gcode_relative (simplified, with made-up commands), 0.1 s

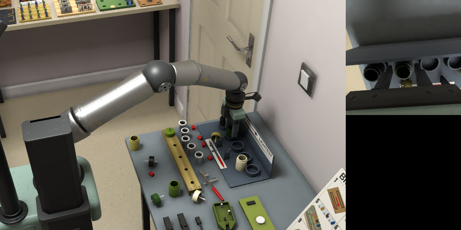R 150 -662 48, 0 0 -100, -100 0 0, 49. Base. Camera -1084 -27 1241, 74 -24 -63, -30 -95 1

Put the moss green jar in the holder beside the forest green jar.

G91 G1 X-1.1 Y2.0 Z8.8
